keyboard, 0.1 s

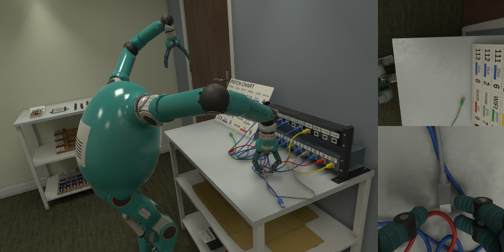R 258 587 964, -3 100 4, -97 -3 23, 26, tips 0 -22 146, 12 21 147, -12 21 147. L -90 179 1603, 12 98 14, 94 -15 30, 126, tips 0 75 145, 12 -74 147, -12 -74 147. Base. Camera 1413, -4 35 94, 99 11 0

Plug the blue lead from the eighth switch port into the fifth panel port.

R> d1 f5 w1 x1
